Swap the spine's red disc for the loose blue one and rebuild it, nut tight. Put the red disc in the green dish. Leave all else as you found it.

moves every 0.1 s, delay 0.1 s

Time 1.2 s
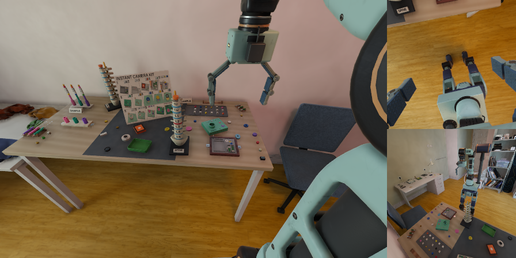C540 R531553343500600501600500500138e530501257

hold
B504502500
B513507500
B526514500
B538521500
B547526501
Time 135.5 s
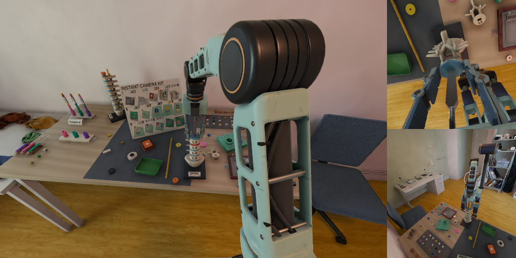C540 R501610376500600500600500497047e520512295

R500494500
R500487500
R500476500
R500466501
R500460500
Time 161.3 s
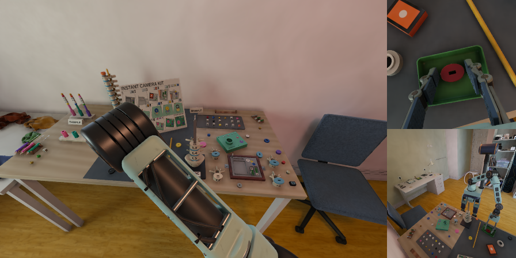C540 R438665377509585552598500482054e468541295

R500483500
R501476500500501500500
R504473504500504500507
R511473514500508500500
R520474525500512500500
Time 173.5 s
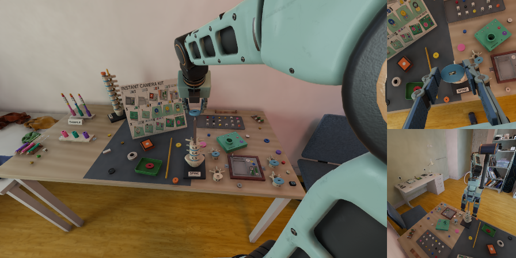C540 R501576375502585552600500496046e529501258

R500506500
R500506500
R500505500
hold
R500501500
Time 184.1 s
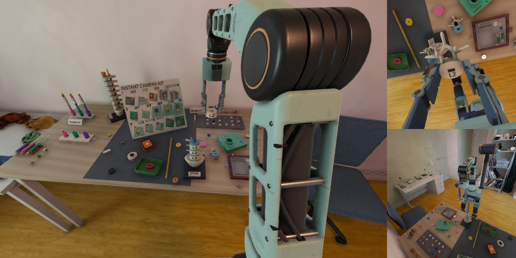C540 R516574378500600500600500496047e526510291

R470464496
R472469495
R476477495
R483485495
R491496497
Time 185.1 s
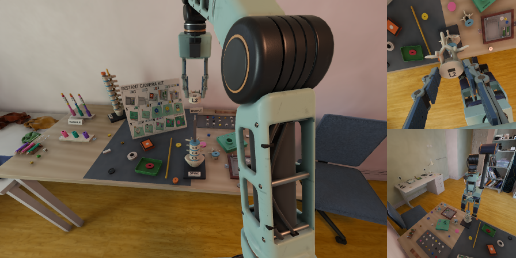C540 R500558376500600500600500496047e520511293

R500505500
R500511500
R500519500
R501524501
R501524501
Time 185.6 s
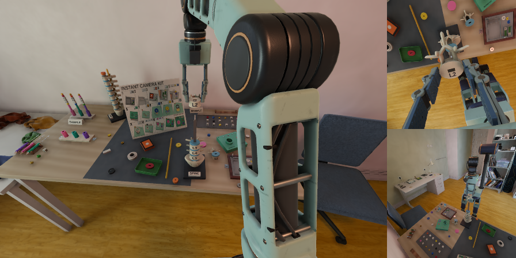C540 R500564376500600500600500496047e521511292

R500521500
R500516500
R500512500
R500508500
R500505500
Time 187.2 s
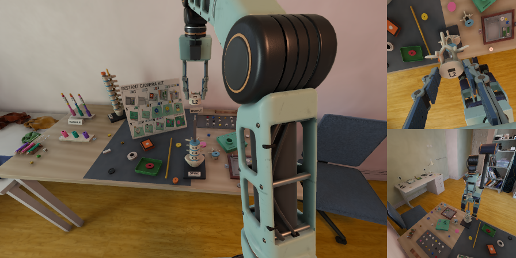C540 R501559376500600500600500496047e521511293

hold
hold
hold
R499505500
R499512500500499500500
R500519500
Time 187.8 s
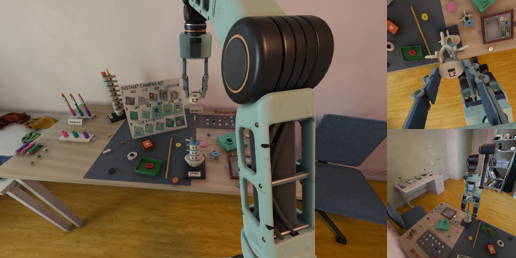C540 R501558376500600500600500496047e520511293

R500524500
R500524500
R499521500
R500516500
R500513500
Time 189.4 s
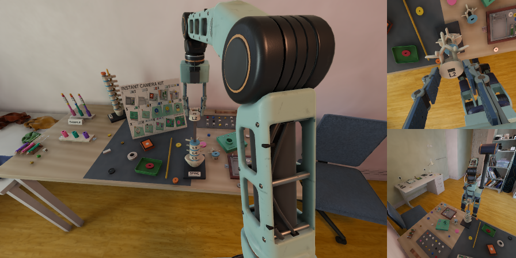C540 R500579376500600496600500497047e521511294

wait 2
R500501502
hold
R500502502
R500507501502500500500
R500515500503500500500
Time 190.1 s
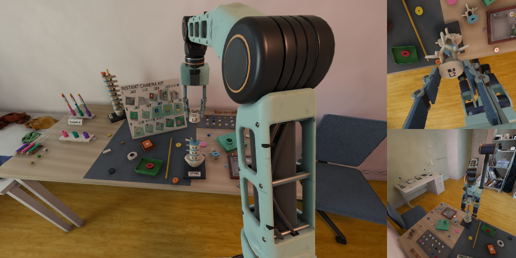C540 R500581376500600496600500497047e521511294

R500525500503500500500
R500533500
R500536500
R500537500
R500533500
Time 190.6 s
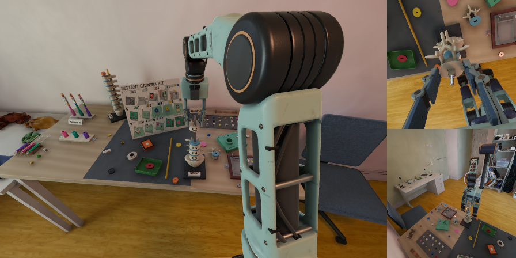C540 R500595376500600500600500497047e521510292

R500530500
R500525500
R500520500
R500513500
R500508500
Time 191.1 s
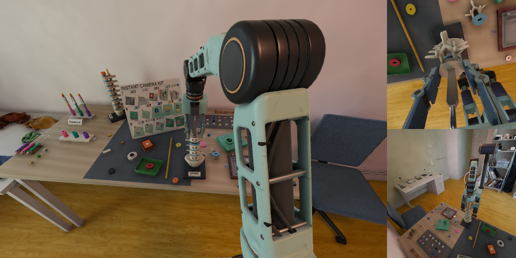C540 R500610376500600500600500497047e520512295

hold
hold
hold
R500501500
R500503500
R500505500
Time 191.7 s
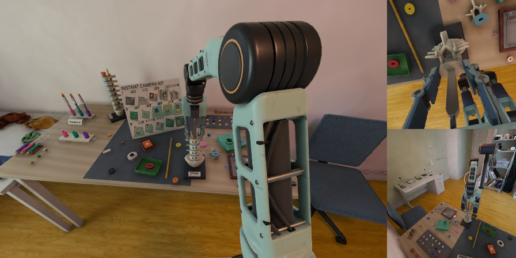C540 R500612376500600500600500497047e520513296

R500500500
hold
hold
hold
hold
hold
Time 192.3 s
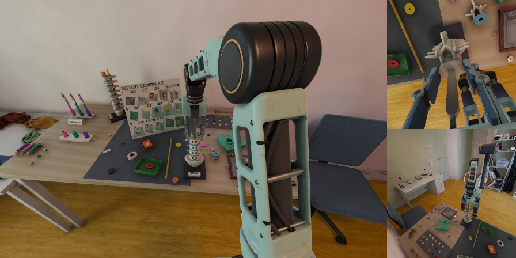C540 R500612376500600500600500497047e520513296

R500500500500500500514
hold
hold
hold
R500499500
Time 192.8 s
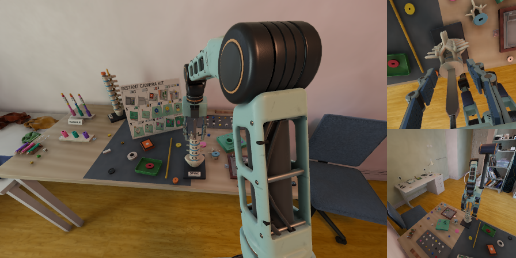C540 R500612376500600500600500497061e520513296

R500493500
R500487501500499500500
R500485504
R500486510500499500500
R502489524500498500500
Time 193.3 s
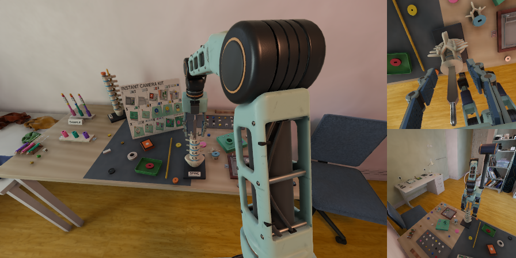C540 R500607377500600500600500498061e520512295

R505492536500497500500
R510497545500496500500
R516502546500496500500
R524510542500497500500
R530518535501497500500
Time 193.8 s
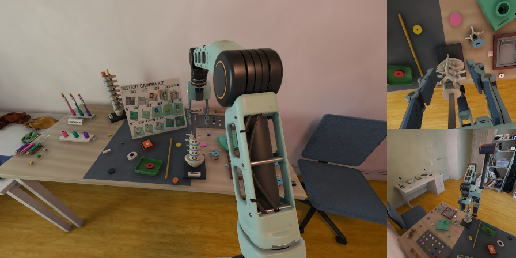C540 R506604397500600499600500504061e520522310

R534527522501497500500
R535533510501497500500
R532537498501497500500
R528540490501497500500
R523542483501497500500
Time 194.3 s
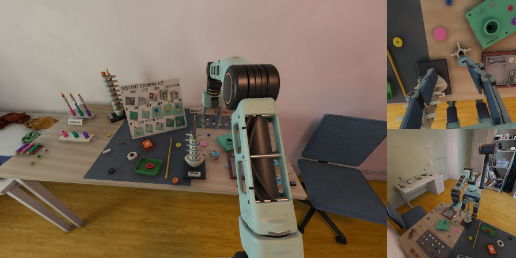C540 R524621404500600499599500510061e527531320

R519543481
R513544480500498500500
R509541482
R505536486
R502528492500499500500
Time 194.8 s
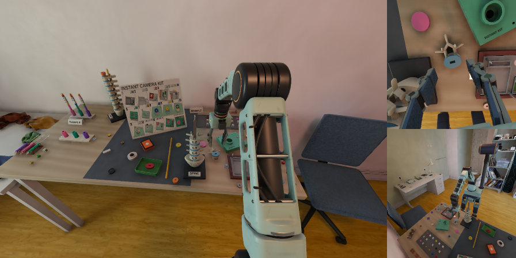C540 R532644395500600500599500513061e531530319

R500519497
R500511499
R500505500
hold
hold
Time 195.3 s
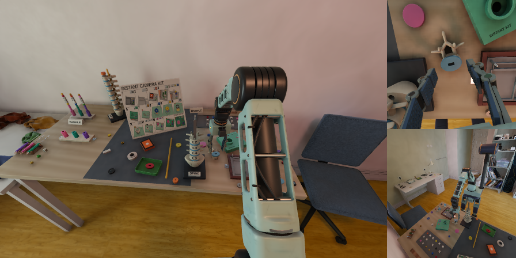C540 R532652393500600500599500514061e532532321

R500500500
R500505500
R499511500
R499516500
R500517501
R500513500
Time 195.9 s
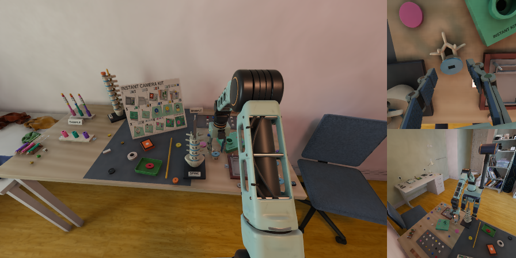C540 R532657393500600500599500514061e532534323

R500508500
hold
hold
hold
R500500500500500500480
hold
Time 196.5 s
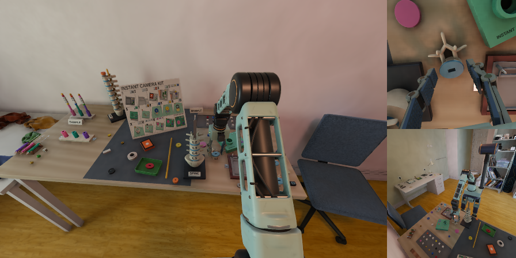C540 R532660393500600500599500514061e532536324

hold
hold
hold
hold
R500496500500500500493
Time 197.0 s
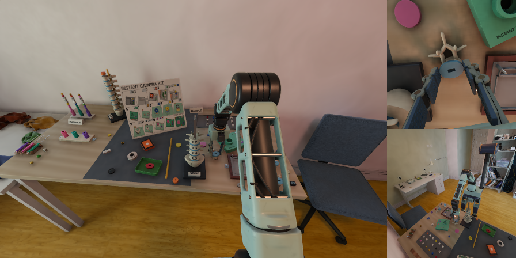C540 R532660393500600500599500514047e532536324

R500490500500500500504
R500478501
R499464503500501500500
R499453505500502500500
R499449506500503499500
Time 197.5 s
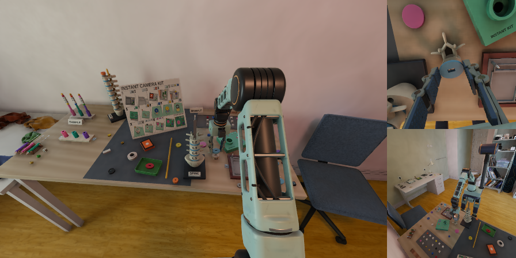C540 R532651394500600500599500514047e532532321

R499447506499503499500
R498446505499503500500
R496447502500503500500
R493447499500503500500
R489449496500503500500
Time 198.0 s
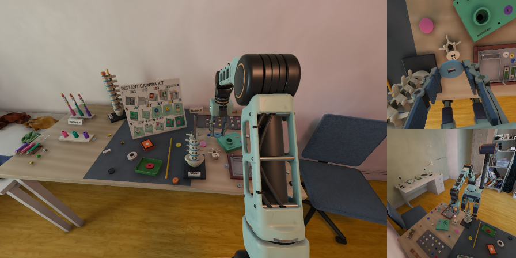C540 R531622396500600500600500508047e530524313

R486450493499503500500
R483451489499503500500
R481453486500503500500
R478455484500503500500
R476456483499503500500
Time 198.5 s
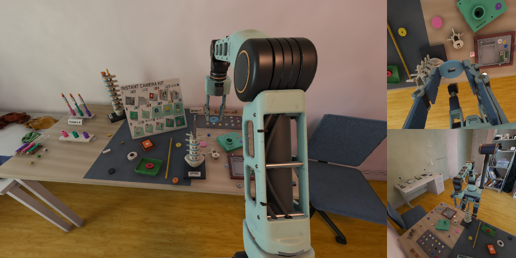C540 R523595391500600501600500503047e527517304

R475458482499503500500
R473458480
R473461480500502500500
R474464482
R478471484499501500500
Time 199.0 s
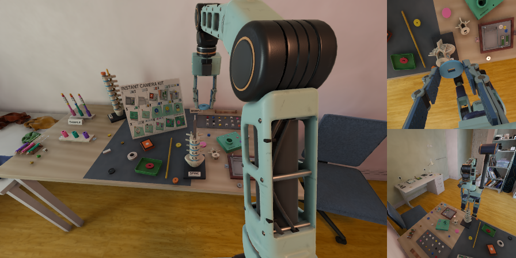C540 R509572381500600501600500498047e523512295

R483478487499501500500
R489488492
R494499497
R498505500
hold
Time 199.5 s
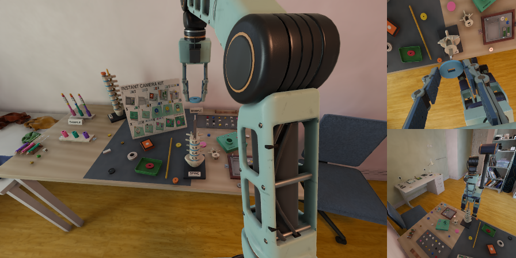C540 R500562376501600500600499497047e521511293

hold
hold
R501508500
R501516500
R501523499
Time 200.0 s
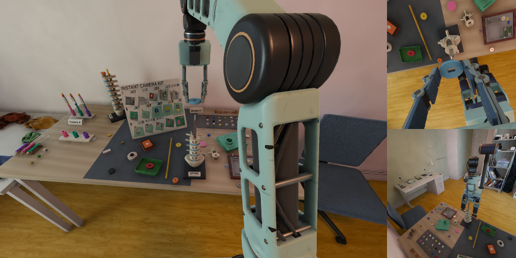C540 R500564376500600500600500497047e521511292

R500526499
R500524499
R500520500
R500513500
R500508500
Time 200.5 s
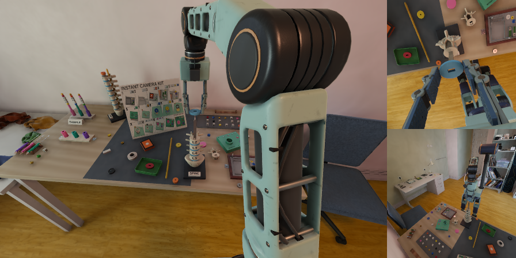C540 R501576375500600500600500497047e521510291

hold
hold
hold
R500503501498501501500
R500507502496501501500
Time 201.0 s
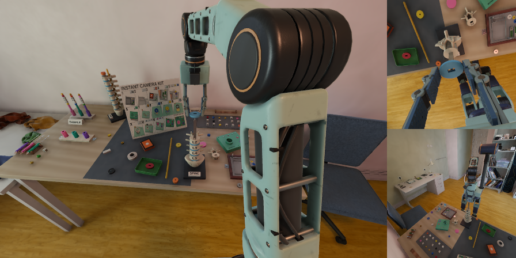C540 R501579376500600500600500496047e522510291

R500512502495500500500
R500513501496500500500
R500510501498500500500
R500507501
hold
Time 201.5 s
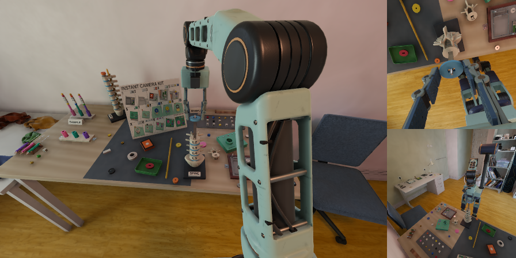C540 R501584376500600493600500496047e521512296

hold
hold
R500507499504500500500
R500516498506500500500
R500526498505500500500
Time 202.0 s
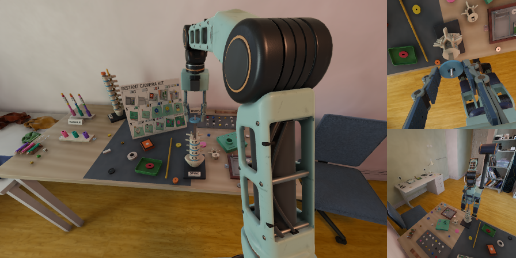C540 R501587376500600497600500496047e521512295

R500534500502500500500
R500535500501500500500
R500533500
R500527499
R500521499
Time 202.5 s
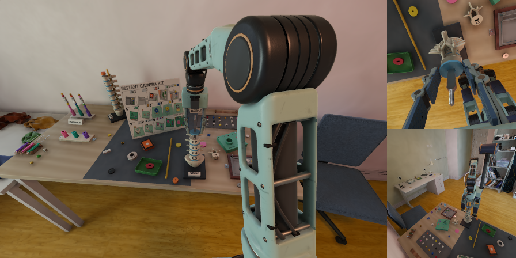C540 R501604376500600500600500496047e521511293

R500514500
R500508500
hold
hold
hold
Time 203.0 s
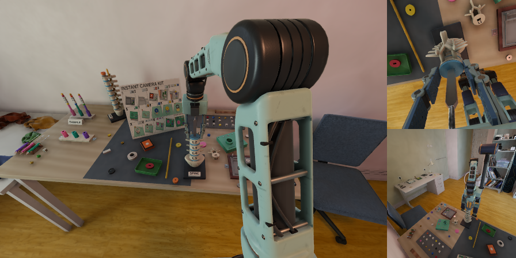C540 R501609376500600500600500496047e521512295

R500501500
R500504500
R500505500
R500500500
hold
hold
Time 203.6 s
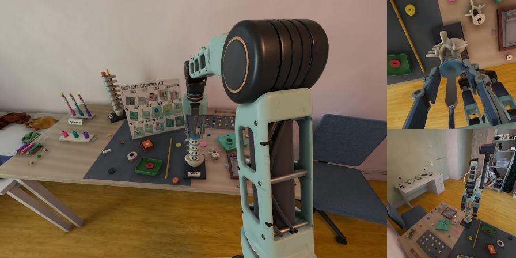C540 R501610376500600500600500496047e521512295

hold
hold
hold
R500500500500500500514
hold
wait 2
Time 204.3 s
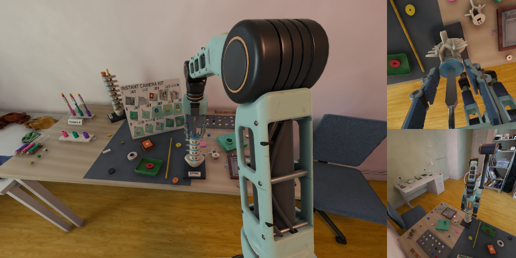C540 R501610376500600500600500496057e521512295

R500498500
R500493500
R500487502
R501484509
R502483520
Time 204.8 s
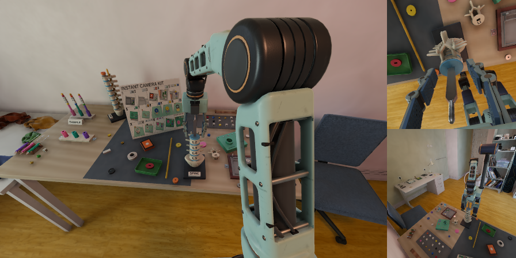C540 R501607376500600500600500496061e521512294

R506485533
R511490542
R519498545500499500500
R525508541
R531519533500498500500
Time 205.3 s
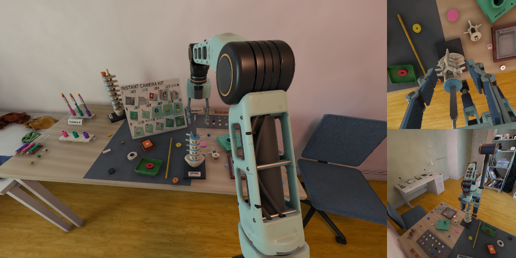C540 R506600393500600500600500496061e521520308

R533529522501497500500
R534536512501497500500
R532539502501497500500
R528542494501496500500
R525544489501495500500
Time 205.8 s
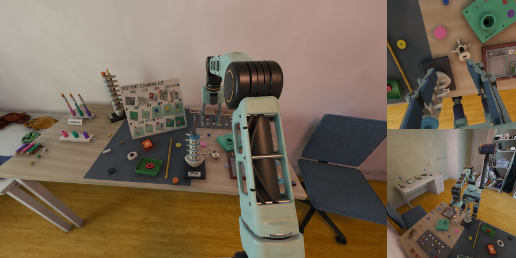C540 R523616403500600499600500501061e527529318

R520544486500495500500
R515544484500495500500
R508544483500495500500
R503542485500495499500
R499536490500496499500
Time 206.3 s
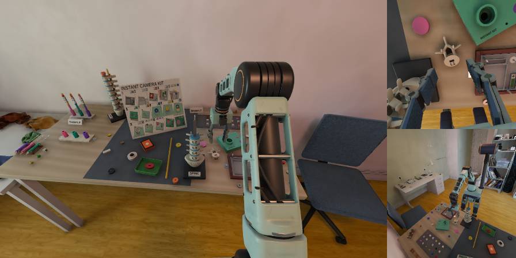C540 R532638397499600500600501510061e532530318

R497529495
R498519498501499500500
R500511500
hold
hold
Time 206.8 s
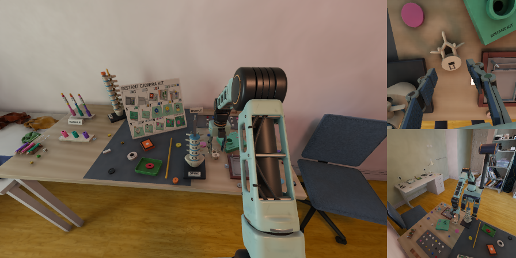C540 R532654393500600500599500515061e532533322

hold
hold
R500505500
R500511500
R499517500
R499521500
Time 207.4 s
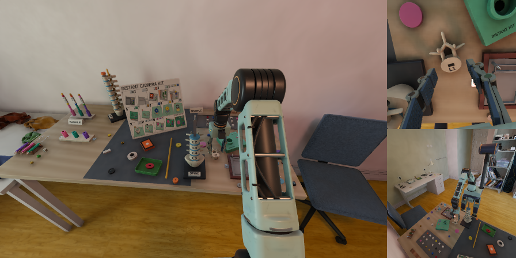C540 R532656393500600500599500514061e532534323

R500521500
R500517500
R500511500
R500506500
hold
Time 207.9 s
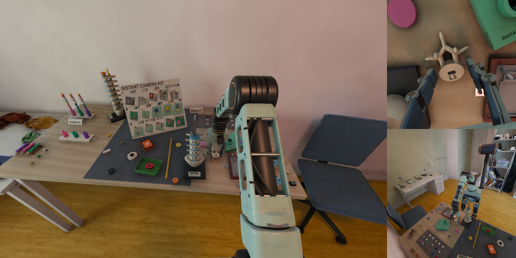C540 R532665393500600500599500514061e532539326

hold
R500500500500499500478
hold
hold
hold
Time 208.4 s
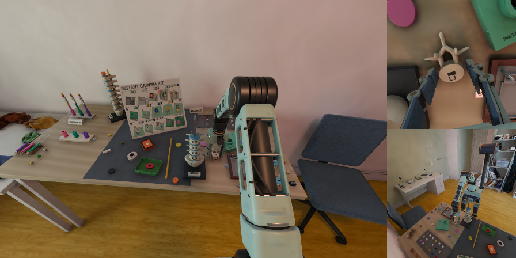C540 R532666393500600500599500515057e532539326

hold
hold
R500498500500500500493
R500492500500500500504
R500483500
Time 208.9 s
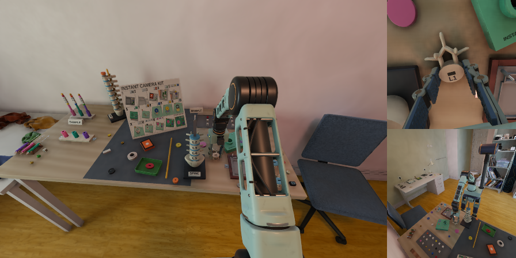C540 R532666393500600500599500515044e532539326

R500468499
R500455499
R501446499
R501444500
R500443500499501500500
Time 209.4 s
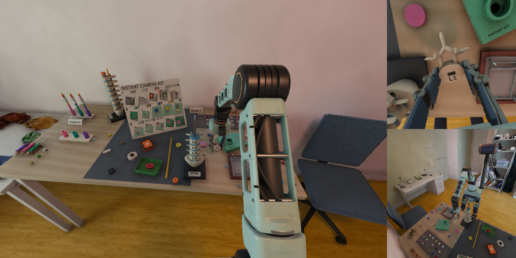C540 R532647393500600501599500515045e532530319

R499444500
R497445500
R495445500
R492444499500501500500
R489446497500502500500
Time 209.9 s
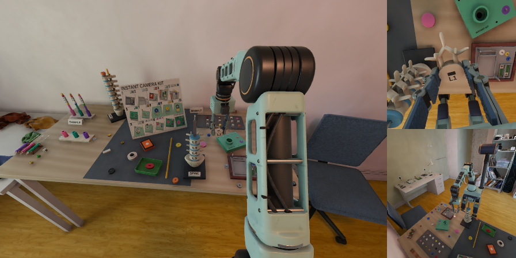C540 R531616393500600500599500515045e532521309

R485447495499503500500
R480450492499503500500
R475452489500504500500
R471454485500505500500
R469456483500505500500
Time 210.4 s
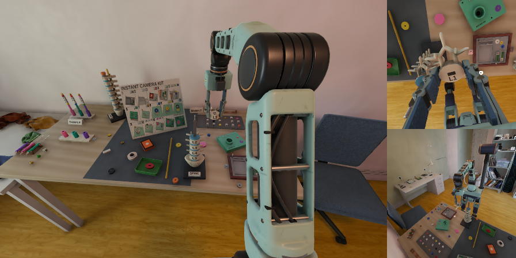C540 R522588389500600500600500509045e528515302

R469459481499505500500
R470462480499505500500
R472465481500505500500
R477472483500504500500
R483480487499503501500
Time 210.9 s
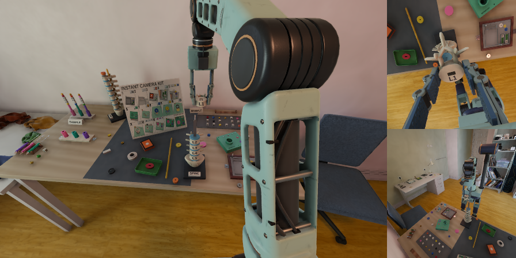C540 R507568380501600500600499501045e523511294

R491493493499502501500
R497504498
hold
hold
hold
